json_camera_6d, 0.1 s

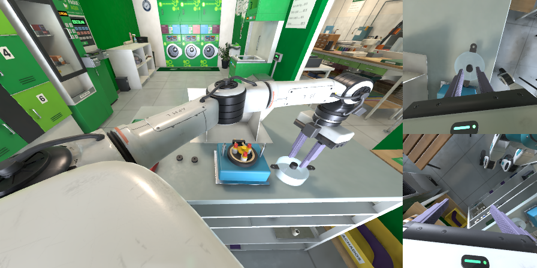R 466 216 28, 0 78 63, -67 -47 58, 128. L 350 92 486, -1 78 63, 29 60 -74, 38. Base. Head 48 39. Camera 1324, 0 -78 -63
{"right": {"position": [0.466, 0.216, 0.028], "rotation": [-0.744, 0.420, -0.520, -0.669, -0.468, 0.578], "gripper": 0.128}, "left": {"position": [0.350, 0.092, 0.486], "rotation": [0.956, -0.177, 0.234, 0.294, 0.602, -0.743], "gripper": 0.038}, "base": [0.000, 0.000, 0.000], "head": [0.837, 0.679]}

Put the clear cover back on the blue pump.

{"right": {"position": [0.465, 0.216, 0.028], "rotation": [-0.744, 0.420, -0.521, -0.669, -0.469, 0.577], "gripper": 0.128}, "left": {"position": [0.351, 0.094, 0.489], "rotation": [0.956, -0.184, 0.228, 0.293, 0.602, -0.743], "gripper": 0.038}, "base": [0.000, 0.000, 0.000], "head": [0.836, 0.680]}
